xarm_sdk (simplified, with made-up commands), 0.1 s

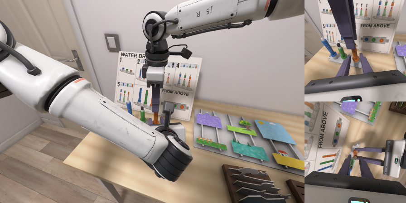R 480 -102 986, 0 0 -100, -95 31 0, 33. L 463 -100 917, 83 -10 -54, -12 -99 0, 36. Base. Head -12 38. Camera 154 -18 1269, 77 -16 -62, -21 -98 0
right.set_servo_cartesian([479.9, -101.5, 986.5, 179.8, -0.1, -108.3])
right.set_gripper_position(217)
left.set_servo_cartesian([462.9, -100.0, 916.6, 179.9, -57.2, -6.7])
left.set_gripper_position(238)
base.move(0.0, 0.0, 0.0)
head.move(-11.9, 38.0)

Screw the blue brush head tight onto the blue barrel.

right.set_servo_cartesian([480.1, -100.1, 1014.0, 179.8, -0.1, -101.8])
left.set_servo_cartesian([446.0, -92.8, 929.0, 179.9, -57.2, -6.9])
